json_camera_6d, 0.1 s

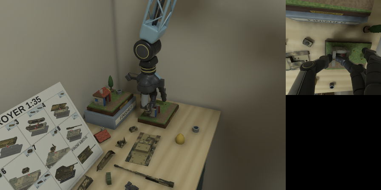R 31 56 1055, 5 84 54, 41 -51 75, 2, tips 0 -13 175, 30 96 176, 0 13 178, -30 95 176. Camera 610, -1 -88 -47
{"arm": {"position": [0.031, 0.056, 1.055], "rotation": [-0.909, -0.188, 0.373, 0.415, -0.509, 0.754], "gripper": 0.002, "thumb": [0.000, -0.013, 0.175], "index": [0.030, 0.096, 0.176], "middle": [0.000, 0.013, 0.178], "ring": [-0.030, 0.095, 0.176]}}

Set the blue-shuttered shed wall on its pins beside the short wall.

{"arm": {"position": [0.031, 0.060, 1.057], "rotation": [-0.911, -0.190, 0.365, 0.409, -0.506, 0.759], "gripper": 0.000, "thumb": [0.000, 0.009, 0.165], "index": [0.030, 0.095, 0.176], "middle": [0.000, -0.020, 0.160], "ring": [-0.030, 0.094, 0.176]}}
